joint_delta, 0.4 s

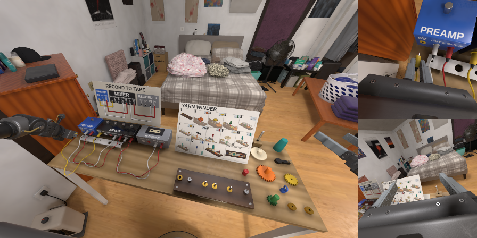R joints -33 58 51 144 -32 -19 -83, 449 -418 1149, 96 26 -7, 24 -95 -18, 110. L joints 88 71 -124 64 -26 0 -92, 555 750 844, 50 23 -83, 1 -96 -26, 13. Torso joints 732. Base. Camera 139 13 1437, 74 11 -66, 15 -99 0

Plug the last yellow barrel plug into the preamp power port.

R500499500500500500500500 L451455496418544561478488 B500500500
